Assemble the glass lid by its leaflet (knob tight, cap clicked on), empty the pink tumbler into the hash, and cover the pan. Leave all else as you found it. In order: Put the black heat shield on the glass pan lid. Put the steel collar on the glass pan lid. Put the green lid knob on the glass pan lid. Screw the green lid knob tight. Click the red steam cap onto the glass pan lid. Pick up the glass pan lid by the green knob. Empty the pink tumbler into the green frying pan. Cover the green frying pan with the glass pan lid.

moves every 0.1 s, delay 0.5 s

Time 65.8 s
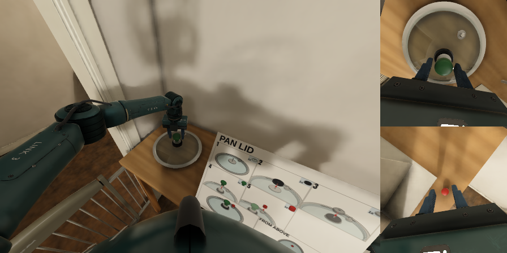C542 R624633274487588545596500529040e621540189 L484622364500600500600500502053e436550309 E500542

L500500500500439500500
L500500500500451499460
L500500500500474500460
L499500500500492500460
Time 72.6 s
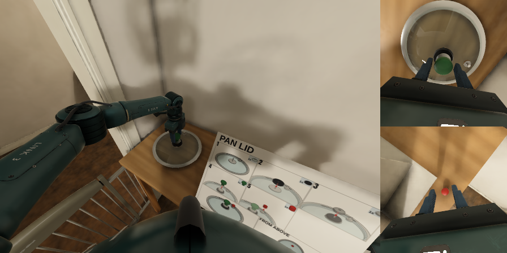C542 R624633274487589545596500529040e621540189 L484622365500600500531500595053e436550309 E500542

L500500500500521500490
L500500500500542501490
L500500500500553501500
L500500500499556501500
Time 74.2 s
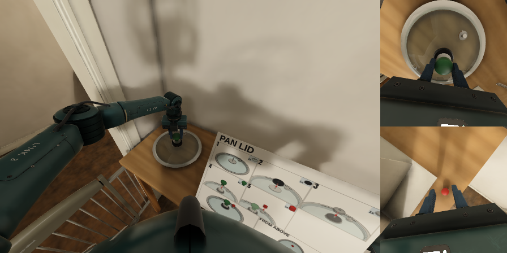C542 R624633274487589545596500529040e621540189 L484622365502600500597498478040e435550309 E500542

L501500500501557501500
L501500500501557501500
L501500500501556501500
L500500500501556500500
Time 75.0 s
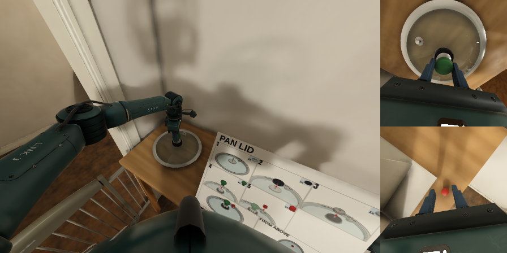C542 R624633274487589545596500529040e621540189 L484622364500600499471499404040e436550309 E500542

L500500499499556501500
L500500499499554501500
L500500499499536501500
hold
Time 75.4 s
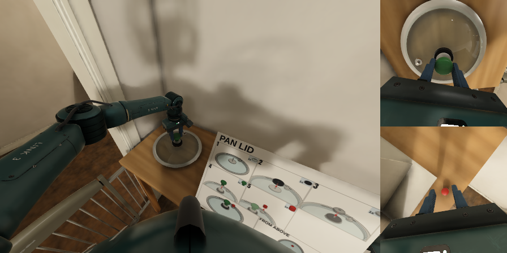C542 R624633274487589545596500529040e621540189 L484622365500600500415500448040e436550309 E500542

L500500499500502501500
hold
hold
L500500500500500501513
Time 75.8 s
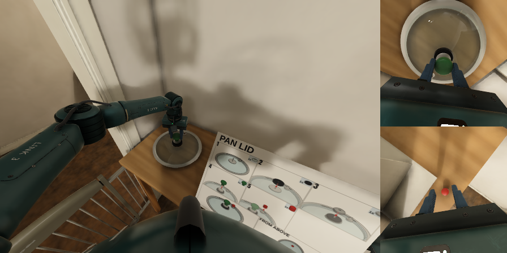C542 R624633274487589545596500529040e621540189 L484622365501600500403501526040e435550309 E500542

hold
hold
hold
L500499500500497500500
L499500500500478500500
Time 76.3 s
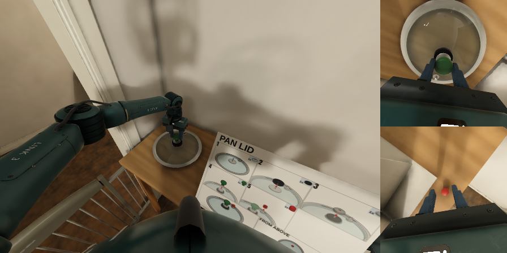C542 R624633274487589545596500529040e621540189 L484622365501600500407501537040e435550309 E500542

L499500500501455500500
L500500500501442500500
L500500500501439499500
L500500500501439499500
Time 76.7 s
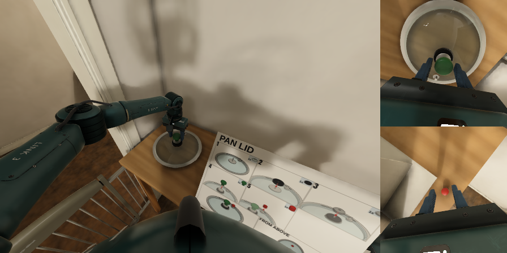C542 R624633274487589545596500529040e621540189 L484622365500600500407500537053e436550309 E500542

L500500500501439499500
L500500500500439499500e502497501
L500500500500439499500
L500499500501439500500
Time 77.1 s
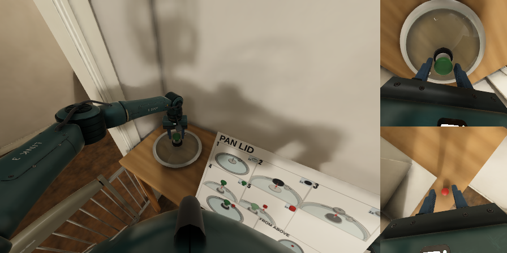C542 R624633274487589545596500529040e621540189 L484622365500600500401500484053e436550309 E500542

L500500499501439500500
L500500500501439499500
L500500500501439499500
L500501500501439499500
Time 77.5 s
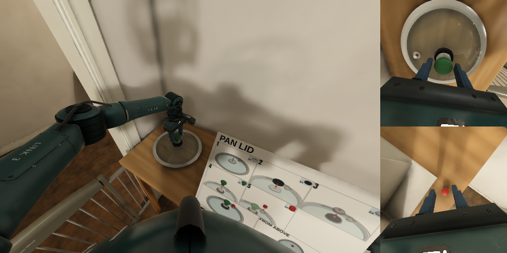C542 R624633274487589545596500529040e621540189 L484622364500600500450500413053e436550309 E500542

L500500500501439499500
L500500500500440500500
L500500500500440500500
L501500500501440499500
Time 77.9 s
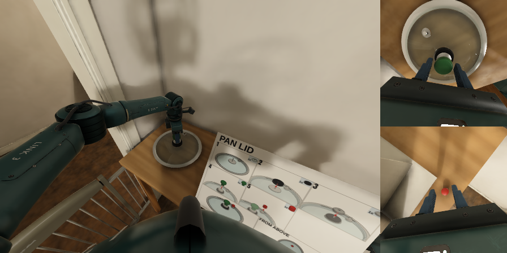C542 R624633274487588545596500529040e621540189 L484622364500600500536500407053e436550309 E500542

L500500500501439499500
L500500500501439500500
L500500500500439500500
L500500500500439499500
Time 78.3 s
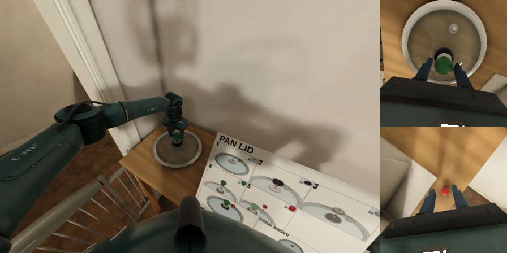C542 R624633274487588545596500529040e621540189 L484622364500600500595500470053e436550309 E500542

L500500500501439499500
L500500500501439500500
L500500500500443500460e501496500
L500500500500462500460
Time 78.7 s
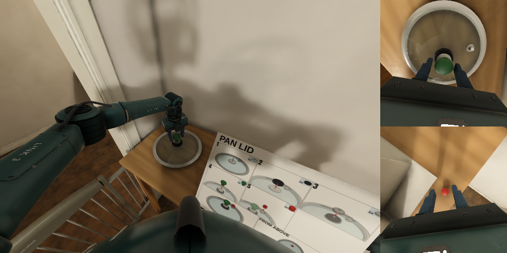C542 R624633274487588545596500529040e621540189 L484622364500600500583500555053e436551309 E500542

L500499500500485500460
L500500500500497500460
L500500500500502500490
L500500500500521500490
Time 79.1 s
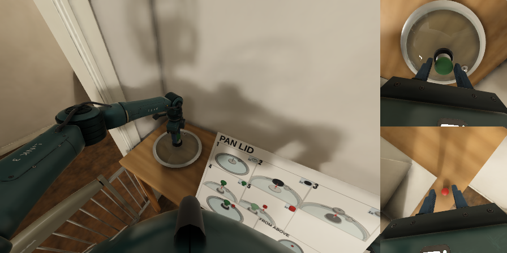C542 R624633274487588545596500529040e621540189 L484622364500600500499500600053e436550309 E500542

L500500500500542500490
L500500500499554500500
L500500500499556501500
L500500499499556501500
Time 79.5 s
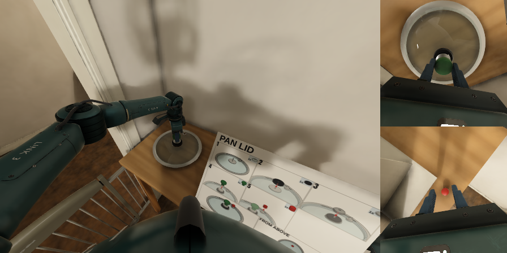C542 R624633274487588545596500529040e621540189 L484622365500600500475500597040e436550309 E500542

L500500499499556501500
L500500499499556502500
L500500499499556502500
L500500499499556502500
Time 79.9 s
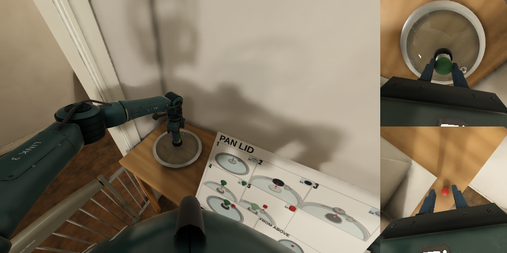C542 R624633274487589545596500529040e621540189 L484622365500600500525500597040e436550309 E500542

L500500500499557503500
L499500500499557503500
L499500500500556503500
L499500500500556503500
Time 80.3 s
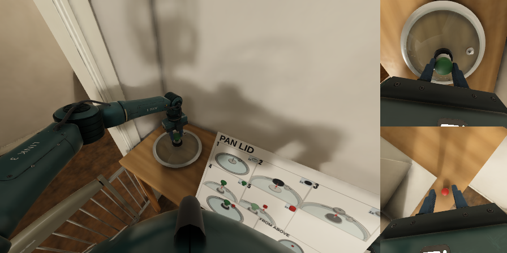C542 R624633274487589545596500529040e621540189 L484622365501600501588498547040e435550309 E500542

L499500500501557503500
L500500500501556502500
L500500501501556502500
L500500501502556501500
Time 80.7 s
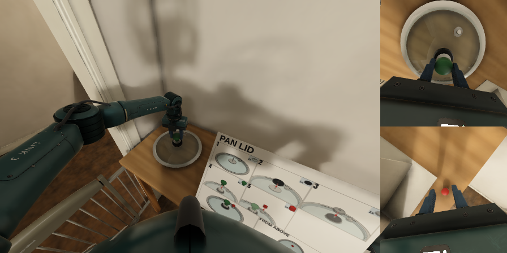C542 R624633274487589545596500529040e621540189 L484622365502600500595498467040e435550309 E500542

L500500501502556501500
L500500501501556501500
L500500501501556500500
L500500501500556500500
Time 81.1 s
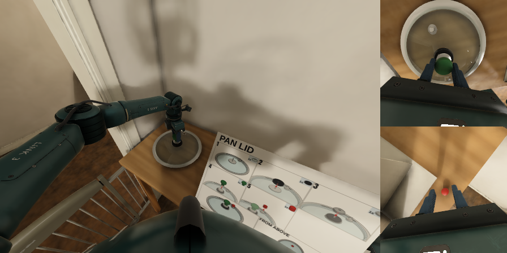C542 R624633274487589545596500529040e621540189 L484622364501600498531498405040e436550309 E500542

L500500501500557500500
L500500501500557500500
L500500501499556500500
L500500501499556501500
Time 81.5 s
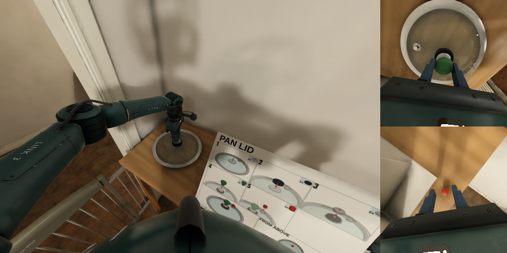C542 R624633274487588545596500529040e621540189 L484622364500600499452499412040e436550309 E500542

L500500501500554501500
L500500501500535501500
L500500501500514501500
hold
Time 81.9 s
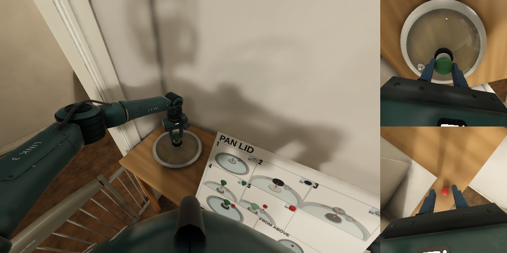C542 R624633274487588545596500529040e621540189 L484622364500600500406500466040e436550309 E500542

hold
L500500501500500501513
hold
hold
